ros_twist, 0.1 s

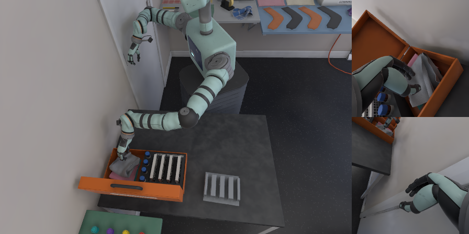R 426 -180 222, 0 0 -100, 88 47 0, 24, tips 13 21 105, 18 57 105, 4 58 105. L 635 345 83, 4 3 -100, -66 -75 -5, 22, tips 13 -22 104, 18 -57 105, 3 -57 105. Base. Camera 475 886 1010, -14 -58 -80, -94 33 -8

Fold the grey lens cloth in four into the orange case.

right_twist: {linear: {x: 0.000, y: 0.000, z: 0.000}, angular: {x: 0.00, y: 0.00, z: 0.00}}
right_gripper: {position: 0.024}
right_thumb: {thumb_x: 0.000, thumb_y: 0.000, thumb_z: 0.000}
right_index: {index_x: 0.000, index_y: 0.000, index_z: 0.000}
right_middle: {middle_x: 0.000, middle_y: 0.000, middle_z: 0.000}
left_twist: {linear: {x: 0.000, y: 0.001, z: 0.067}, angular: {x: -0.10, y: 0.08, z: 0.11}}
left_gripper: {position: 0.023}
left_thumb: {thumb_x: 0.000, thumb_y: 0.000, thumb_z: 0.000}
left_index: {index_x: 0.000, index_y: 0.000, index_z: 0.000}
left_middle: {middle_x: 0.000, middle_y: 0.000, middle_z: 0.000}
cmd_vel: {linear: {x: 0.000, y: 0.000}, angular: {z: 0.00}}
